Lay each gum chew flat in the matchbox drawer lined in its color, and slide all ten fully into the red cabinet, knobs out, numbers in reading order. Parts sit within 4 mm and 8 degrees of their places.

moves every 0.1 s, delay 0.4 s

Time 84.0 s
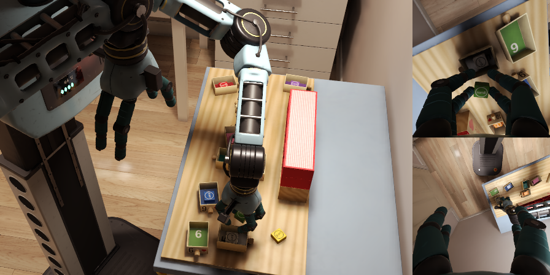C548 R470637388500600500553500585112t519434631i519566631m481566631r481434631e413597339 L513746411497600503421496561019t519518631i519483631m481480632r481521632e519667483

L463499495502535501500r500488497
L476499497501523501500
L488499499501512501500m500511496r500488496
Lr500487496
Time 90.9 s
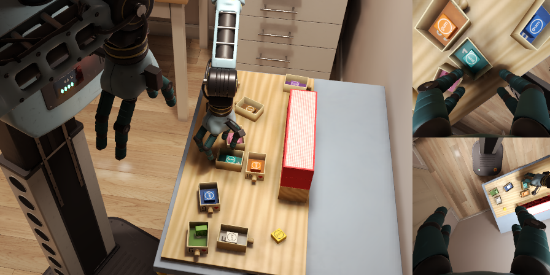C548 R470637388500600500553500585112t519434631i519566631m481566631r481434631e413597339 L506748474497600497429496429059t519538631i519462631m481462631r481538631e505651541

L519499540502449500500
L520499540502449500500
L522499540502449500500
L523499541501449500500
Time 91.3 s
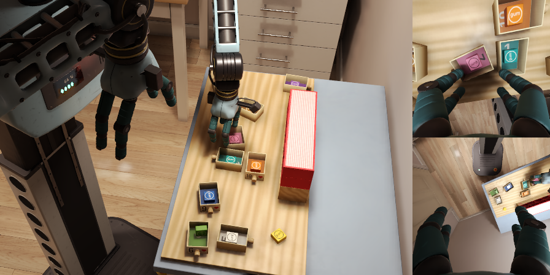C548 R470637388500600500553500585112t519434631i519566631m481566631r481434631e413597339 L510748486498600497472496404059t519538631i519462631m481462631r481538631e501645546

L523499541501449500500
L524499542501449500500
L526499542502449500500
L529499542502450500500
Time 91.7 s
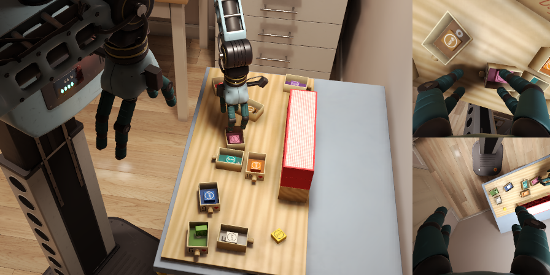C548 R470637388500600500553500585112t519434631i519566631m481566631r481434631e413597339 L517748499500600498529498404059t519538631i519462631m481462631r481538631e497638550

L537499536501454501500
L547499527501460500500
L560499512500472500500
L568499497501483500500
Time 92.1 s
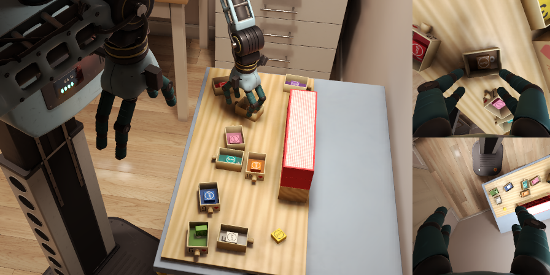C548 R470637388500600500553500585112t519434631i519566631m481566631r481434631e413597339 L525748512500600499577499436059t519538631i519462631m481462631r481538631e494634552

L570499487
L565499483e529532471
L548499485
L531498489
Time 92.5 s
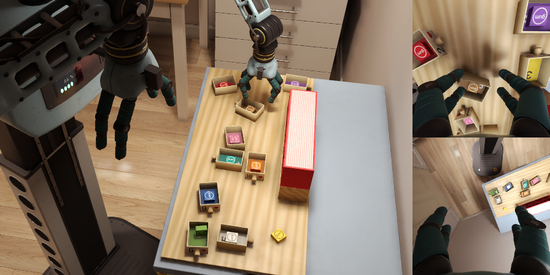C548 R470637388500600500553500585112t519434631i519566631m481566631r481434631e413597339 L539748523499600500598501478059t519538631i519462631m481462631r481538631e496636551

L515498494
L505498498
hold
hold
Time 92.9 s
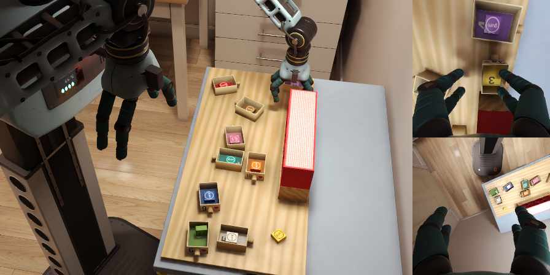C548 R471637388500600500553500585112t519434631i519566631m481566631r481434631e413597339 L562748518498600500599502486059t519538631i519462631m481462631r481538631e506648541

hold
hold
hold
L498499499
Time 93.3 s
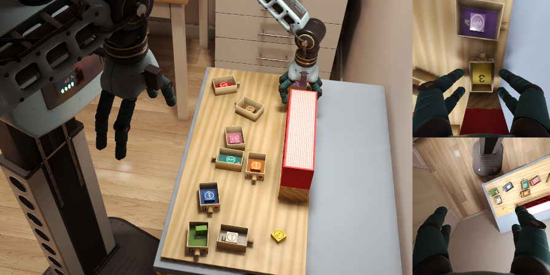C548 R470637388500600500553500585112t519434631i519566631m481566631r481434631e413597339 L565748518499600500599501485059t519538631i519462631m481462631r481538631e507648540

hold
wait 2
L499504499
L499509499
L499514499
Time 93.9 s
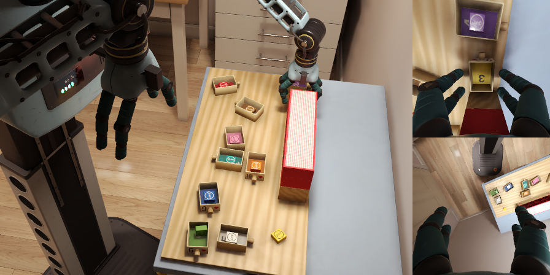C548 R470637388500600500553500585112t519434631i519566631m481566631r481434631e413597339 L565748517499600500599501485059t519538631i519462631m481462631r481538631e507648540

L499516500
L498514499
L499510500t500495500i500505500m500505500r500495500
L498506500
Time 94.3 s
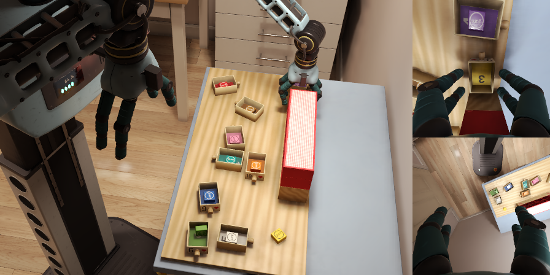C548 R470637388500600500553500585112t519434631i519566631m481566631r481434631e413597339 L565750517499600500599501485059t519538631i519462631m481462631r481538631e507649540

Lt500495500i500505500m500505500r500495500
Lt500495500i500505500m500505500r500495500
Lt500495500i500505500m500505500r500495500
Lt500499500i500501500m500501500r500499500
